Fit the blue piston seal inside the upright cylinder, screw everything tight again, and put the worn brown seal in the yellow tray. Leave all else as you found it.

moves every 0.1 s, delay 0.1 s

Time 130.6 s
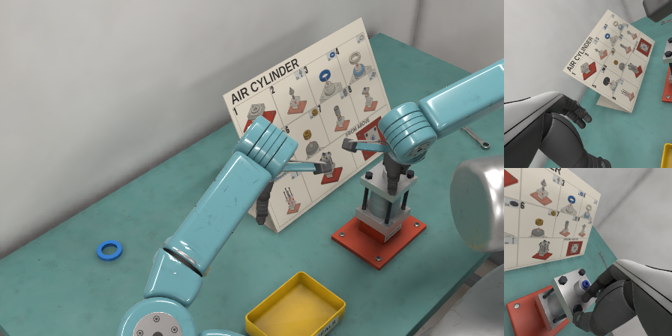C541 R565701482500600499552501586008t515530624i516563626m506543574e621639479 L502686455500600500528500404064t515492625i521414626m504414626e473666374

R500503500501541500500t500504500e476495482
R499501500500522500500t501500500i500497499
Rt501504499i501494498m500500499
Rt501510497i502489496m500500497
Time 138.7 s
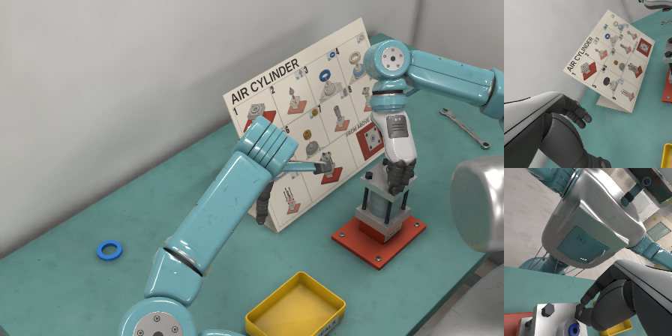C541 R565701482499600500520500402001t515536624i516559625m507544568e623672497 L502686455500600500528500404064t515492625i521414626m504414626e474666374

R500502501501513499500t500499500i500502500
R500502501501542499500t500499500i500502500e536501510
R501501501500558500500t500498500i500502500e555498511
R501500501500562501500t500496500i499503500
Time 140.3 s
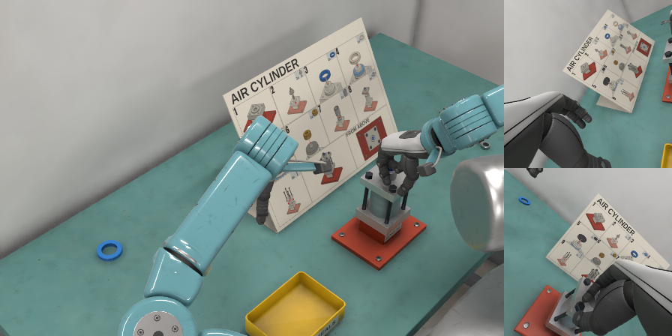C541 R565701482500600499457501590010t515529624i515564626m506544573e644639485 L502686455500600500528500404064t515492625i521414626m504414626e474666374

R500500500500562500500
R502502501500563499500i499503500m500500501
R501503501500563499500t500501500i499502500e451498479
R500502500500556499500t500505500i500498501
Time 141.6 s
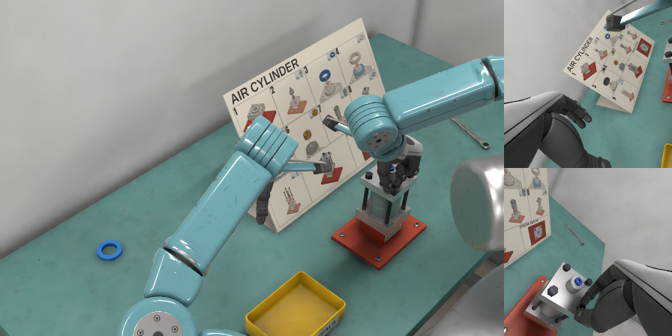C541 R565701482500600500580500560002t515534624i516557625m506544570e614637473 L502686455500600500528500404064t515492625i521414626m504414626e473666374

R500500500500458500500m500500497e524492506
R501500500500443500500
R501500500500438500500m500500497e544498517
R501500500500438500500
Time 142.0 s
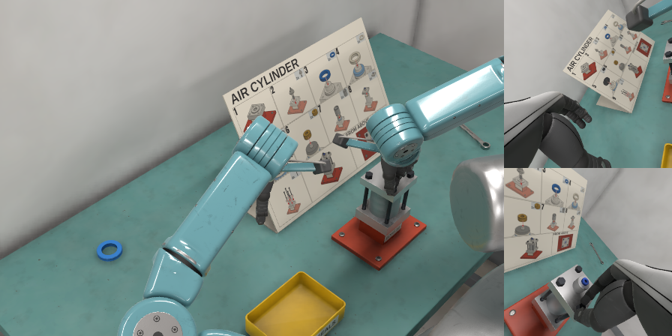C541 R565701482500600500542500591002t515534624i516557625m506544567e623635476 L502686455500600500528500404064t515492625i521414626m504414626e473666374

R501500500500438500500m500500497e554514525
R501501500499438500500
R501500500500438500500e555531525
R501500501500440500500
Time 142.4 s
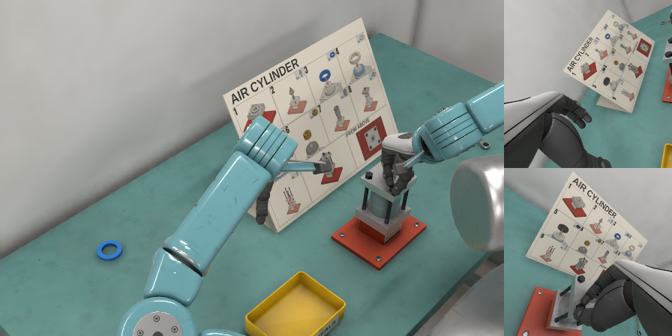C541 R565701482500600500446501584001t516535624i516558625m507544564e649643488 L502686455500600500528500404064t515492625i521414626m504414626e473666374

R501500501500444500500
R501500501499447500500e525533514
R501500501499449501500
R501500502499449501500
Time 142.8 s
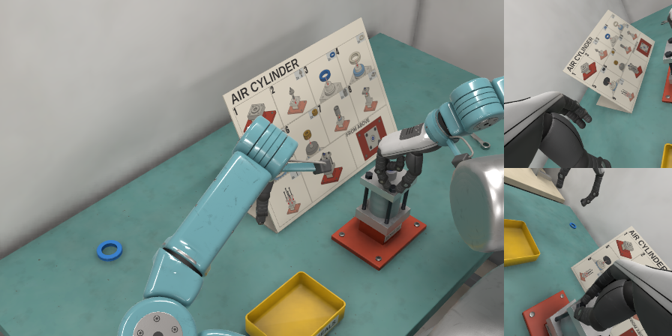C541 R565701482501600500402501519000t516536624i516559625m507544563e660657495 L502686455500600500528500404064t515492625i521414626m504414626e473666374

R501501502500447500500t499511496i502486495m500501499
R501501502500446500500
R501501501499444500500
R500501501499441500500
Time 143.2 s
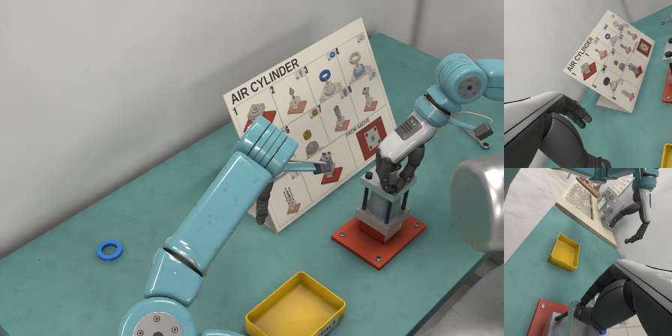C541 R565701482500600501416501446001t516537624i516559625m507545563e652669500 L502686455500600500528500404064t515492625i521414626m504414626e473666374

R500501501499438499500e446510501
R500501501499438499500
R500501501499445499500
R500501501500455500500t500509497
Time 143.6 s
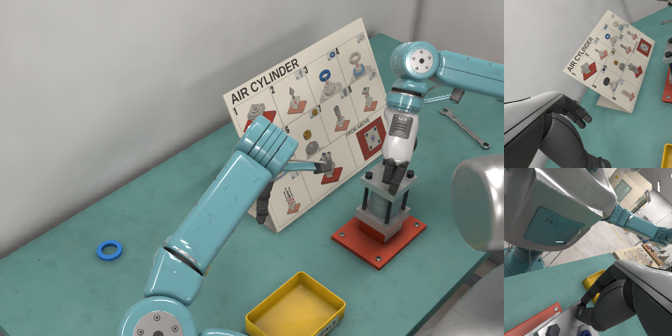C541 R565701482500600500486500401001t515536624i516559625m507545562e630673499 L502686455500600500528500404064t515492625i521414626m504414626e474666374

R500500501500470500500t500505499i501493498e474497492
R500500500500483499500t501500500i500501500
R500500500501508499500t501499500
R500501500501537500500i500502500
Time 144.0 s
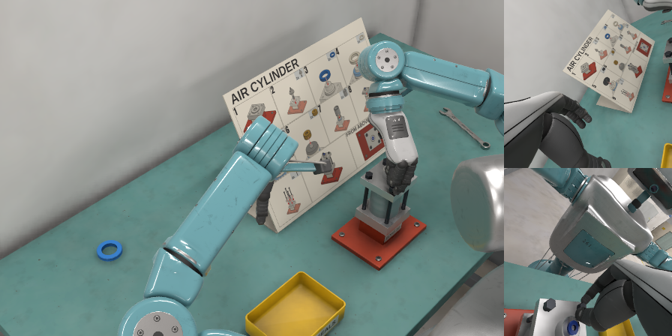C541 R565701482500600499524500403002t514535624i516560625m507545562e622672496 L502686455500600500528500404064t515492625i521414626m504414626e474666374

R501500501500556500500t500498500i500502500e552500512
R501500501499562500500t500497500i500503500
R500500500499563500500e559491502
R500499500500563501500
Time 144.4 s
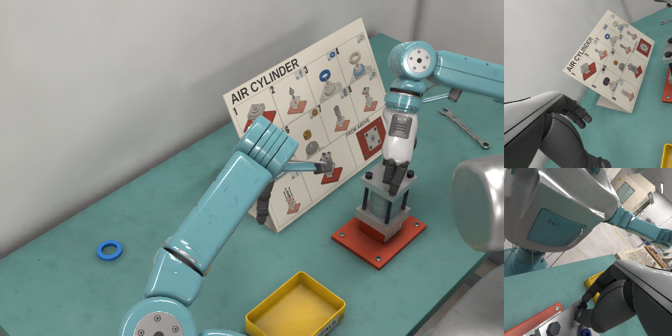C541 R566701482501600501458501409006t515533624i516564626m507545562e640672500 L502686455500600500528500404064t515492625i521414626m504414626e473666374

R500499499500560501500t500499500m500500501
R500499499499556502500t500499500m500500502e533475488
R499499499499553502500e524467485
R500499499500551501500t500499500m500501503
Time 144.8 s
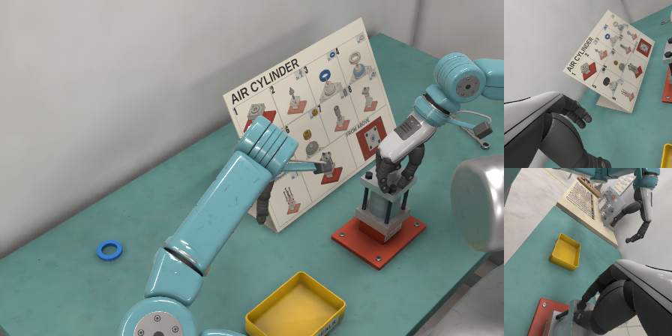C541 R566701482501600501404502472008t515532624i516564625m507545563e658664498 L502686455500600500528500404064t515492625i521414626m504414626e474666374

R500500499500550501500t500498500m500499506
R500500500500551501500m500500505e486466484
R499500500500554501500m500497505
R499499499500557500500m500499504e461462479
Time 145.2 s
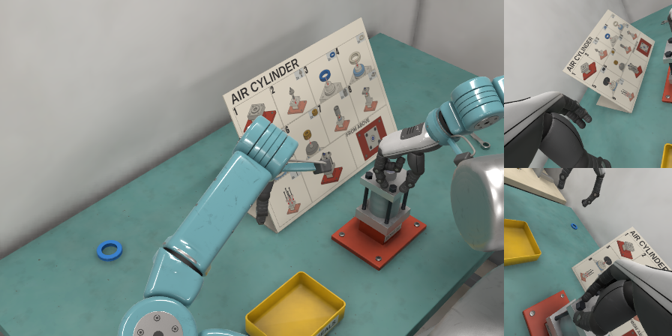C541 R566701482501600500410501544010t515530624i516564625m507545569e658650492 L502686455500600500528500404064t515492625i521414626m504414626e473666374

R499499500500560500500m500499504
R500500500500562500500
R500501500500562500500
R501502501500563499500i499502500
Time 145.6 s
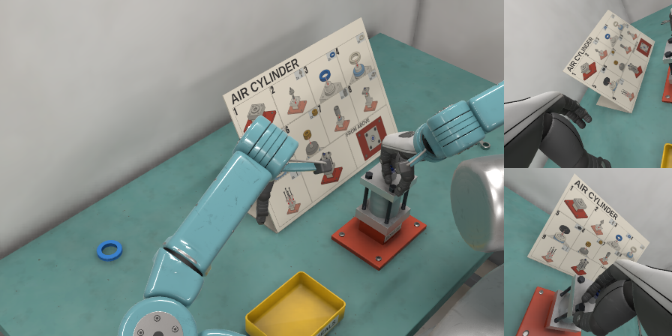C541 R565701482499600499484500599008t515530624i516561625m507543574e634635480 L502686455500600500528500404064t515492625i521414626m504414626e474666374

R502502501500563499500i498504501
R501503500500558499500t500504500i499500501e458503483
R500502499499549499500i500498501
R499500499499534500500t501499500i501495500
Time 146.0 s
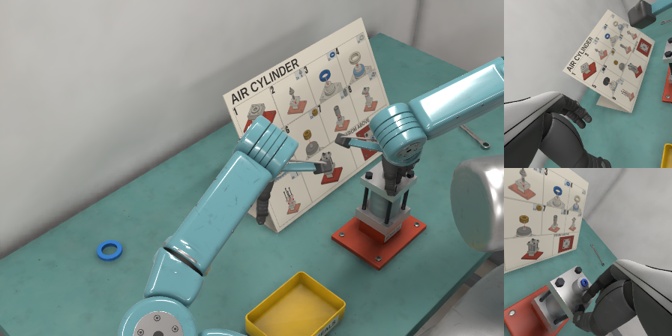C541 R566701482500600500564500576007t515531624i515562626m507543574e617636473 L502686455500600500528500404064t515492625i521414626m504414626e474666374

R500500500500516500500t501502499i500497499
Rt501510498i501491497m500500498
Rt501515496i502488495m500500497
R500500499500500500500t501515496i502489496m500500497
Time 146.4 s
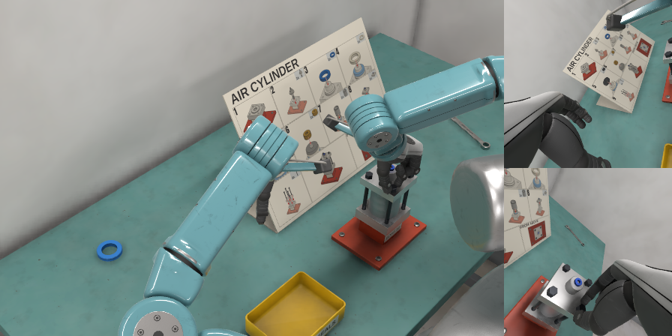C541 R565701482500600500580500560003t515532624i516557625m507543573e614637473 L502686455500600500528500404064t515492625i521414626m504414626e474666374

Rm500500497
R500500500m500500497
R500500500500496500500m500500497
R500501500499475500500m500500497
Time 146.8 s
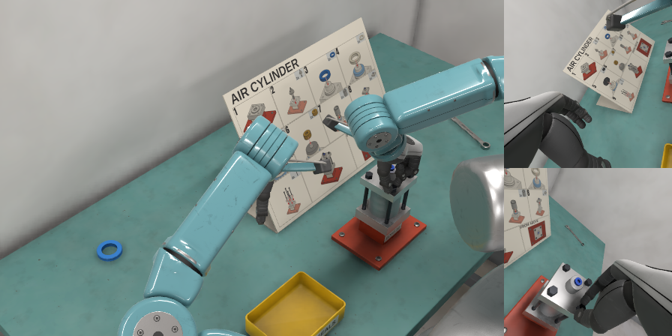C541 R565701482500600500579500562001t515534624i516557625m507544568e615637473 L502686455500600500528500404064t515492625i521414626m504414626e473666374

R500501500499452500500e529492509
R501500500500441500500i502489496m500500497
R501500500500439500500
R501501500500438500500m500500497e552508523
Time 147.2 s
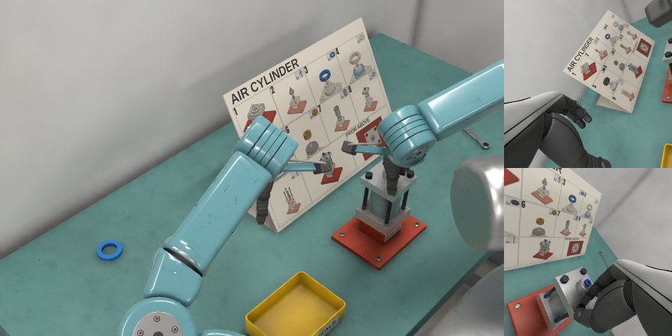C541 R565701482500600500514500599001t516534624i517557625m507544565e629635479 L502686455500600500528500404064t515492625i521414626m504414626e474666374

R501501500500438500500
R501501500500438500500e556525526
R501501500499439500500t500512496m500501499
R502501500499442500500
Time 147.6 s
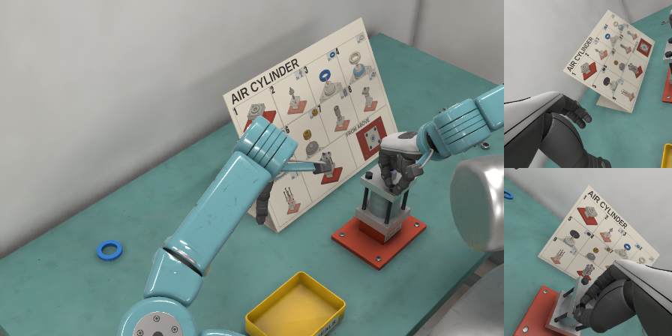C541 R565701482501600500440500580001t516535624i517557625m507544563e646641487 L502686455500600500528500404064t515492625i521414626m504414626e473666374

R501501501499446500500e535534516
R501501501499448500500
R501501501499449501500
R501501502499448501500
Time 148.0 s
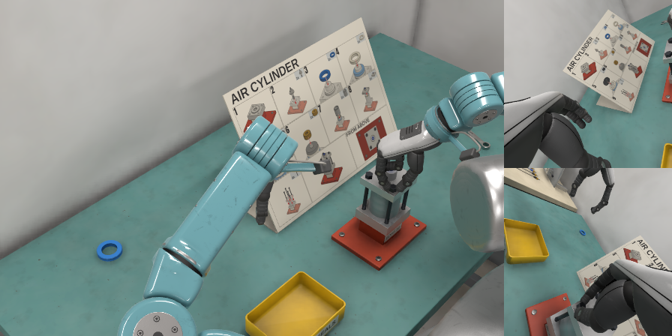C541 R565701482501600501401501514001t516536623i517558625m507545563e659654494 L502686455500600500528500404064t515492625i521414626m504414626e473666374

R501501502499447500500
R501501502499446499500
R501502501499443499500t500509497
R501502501499440500500e452517506
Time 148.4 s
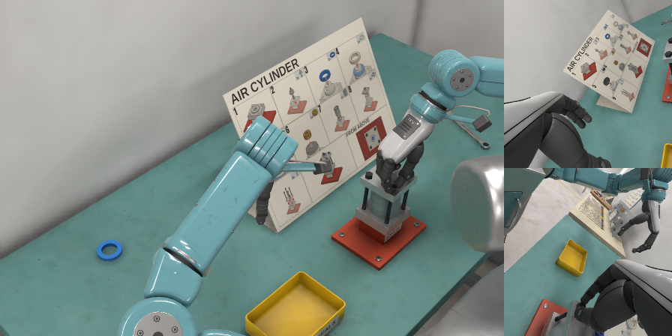C541 R565701482500600501426501433000t516536623i516559625m507545563e650669500 L502686455500600500528500404064t515492625i521414626m504414626e474666374

R501502501499438500500
R500501501500439499500e442505494
R500501501500448499500
R501501501500460499500t500507498i501489496
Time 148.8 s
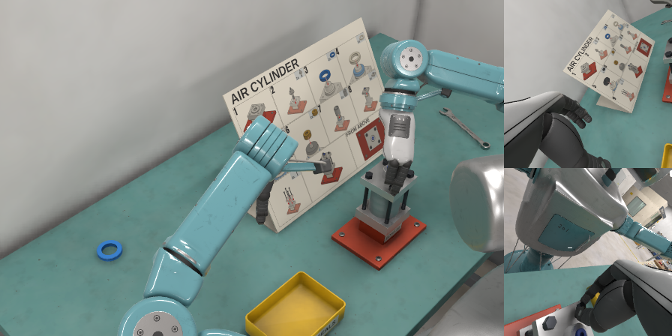C541 R565701482499600500500500400000t516536623i516559625m507545563e628672498 L502686455500600500528500404064t515492625i521414626m504414626e474666374

R501502501500474499500t500503499i500496499
Rt501500500i500501500
R500501501500517499500t501499500i501501500e514497504
R500501501500544499500t500498500i500502500
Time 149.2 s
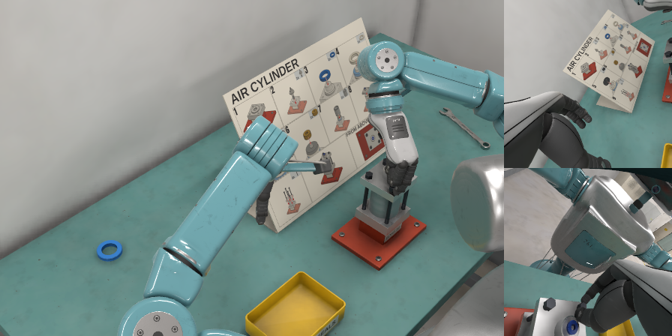C541 R565701482499600500521500402003t516535623i516560625m507545563e622673497 L502686455500600500528500404064t515492625i521414626m504414626e474666374

R501500500500559499500t500498500i500502500e555495510
R501500500500563500500t501496500
R500499500499563501500
R500499500499562501500t500499500e552485495
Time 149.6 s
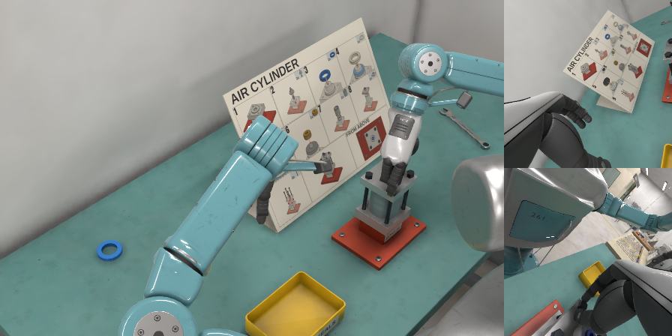C541 R565701482501600502434502425007t516532623i516563626m507545563e647670500 L502686455500600500528500404064t515492625i521414626m504414626e474666374

R500499500499559501500
R500499499499556501500e530472487
R500499499499553502500e519466484
R500499499499551502500
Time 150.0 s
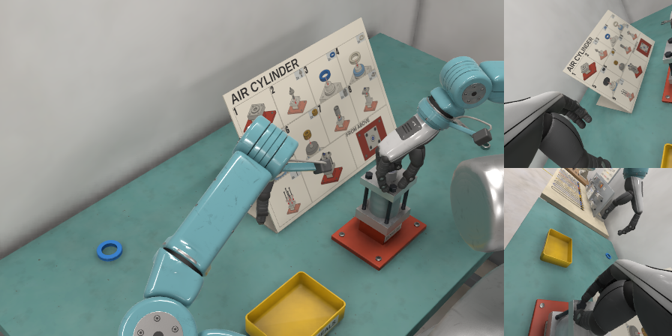C541 R566701482501600501401502487007t516532623i516563626m507545563e658663497 L502686455500600500528500404064t515492625i521414626m504414626e473666374

R500500499500550501500m500500501
R499500500500552500500t500499501i500501500m500499505
R499499500500555500500t499498501i499501500m500500505e469463481
R499499500500558501500t500498501
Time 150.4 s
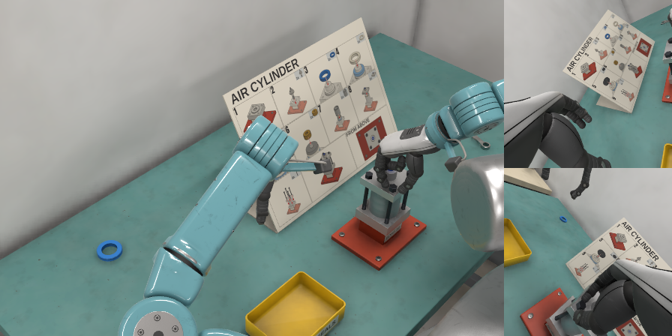C541 R566701482501600500418501557007t516531624i516563626m507544566e657649491 L502686455500600500528500404064t515492625i521414626m504414626e474666374

R500500500501561500500m499501504
R500500500501562500500t500499500
R500500500500563499500
R501502501500563499500i499503500m500500502
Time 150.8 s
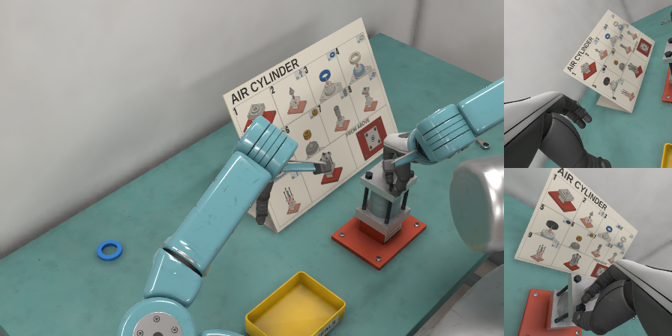C541 R565701482500600500502500600008t515530624i516561625m506545570e632635479 L502686455500600500528500404064t515492625i521414626m504414626e473666374

R501503501500562499500t500502500i499501501m500499504e452499480
R501502500499555500500t500505500i500498501
R500501499499546500500t500501500
R500501499500529499500t500503499i500497499
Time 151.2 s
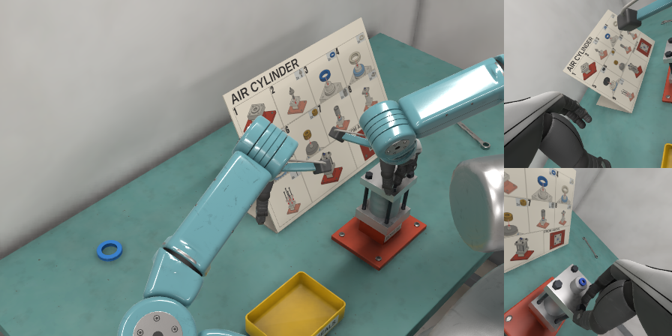C541 R565701482499600500568500574006t515531625i516561626m506544574e619635474 L502686455500600500528500404064t515492625i521414626m504414626e474666374

R500501500500512499500t501507498i501495498m500500498
Rt501515496i502488496m500500497
Rt501516496i502487496m500500497
Rm500500497
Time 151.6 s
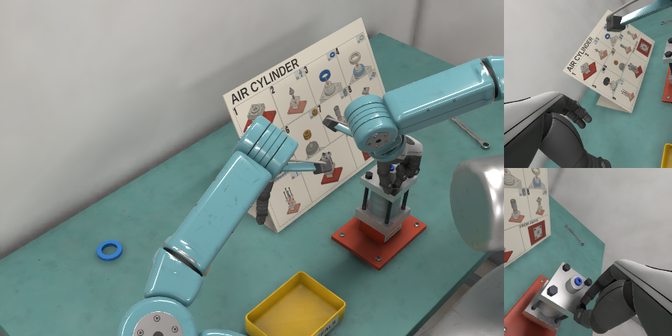C541 R565701482500600500580500560002t515534624i516556625m506544572e614637473 L502686455500600500528500404064t515492625i521414626m504414626e474666374

R500500500500491500500m500500497
R500500500500469500500m500500497e518492503
R501500500500449501500t501513496i502489496m500500497
R501500500500441500500t501512496i502490496m500500497
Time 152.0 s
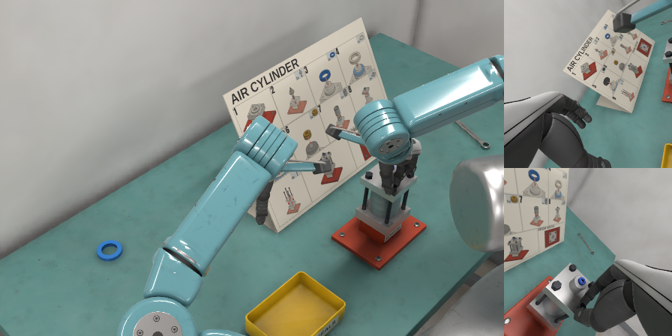C541 R565701482500600500559500580002t515534624i516557625m506544568e617636473 L502686455500600500528500404064t515492625i521414626m504414626e473666374

R501500501500439500500t501511496i502491496m500500497e547502520
R500501500500439500500i501492497m500500497
R501500500499439500500t500513495i501490496m500500497
R501500500499439500500t500514496i502488496e556527526
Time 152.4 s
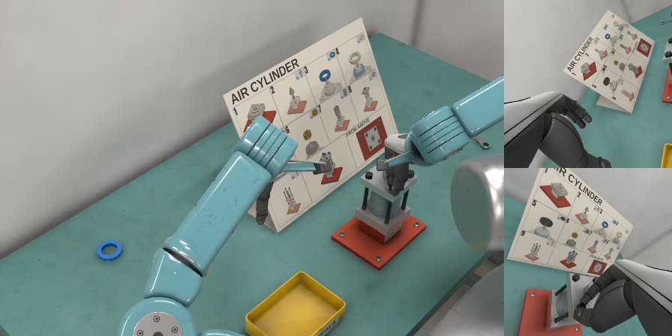C541 R565701482501600500466500594001t516535624i516557625m506544564e641639484 L502686455500600500528500404064t515492625i521414626m504414626e473666374

R501500500500440500500i502487495m500501498
R501500500500443500500
R501501501499446501500e534535516
R501501501499448501500
